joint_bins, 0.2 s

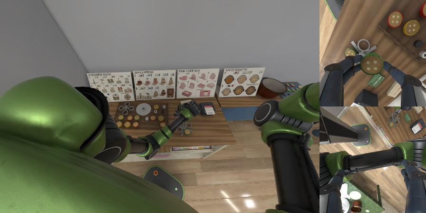R joints -4 76 129 -3 115 2, 274 -203 1500, 0 0 -100, 100 0 0, 126, tips 0 -75 146, 12 74 147, -12 74 147. L joints -19 14 95 -40 -100 -108, 551 137 945, 0 0 -100, 43 90 0, 43, tips 0 30 145, 12 -30 147, -12 -30 146. Torso joints 709. Base. Head 33 54. Camera 96 40 1706, 49 32 -81, 54 -84 0

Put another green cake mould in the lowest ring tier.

128 128 128 128 128 128 255 128 128 128 128 128 128 128 128 128 118 149 95 127 126 147 57 128 128 128 128 128 128 128 128 128 128 128 128 128 128 128
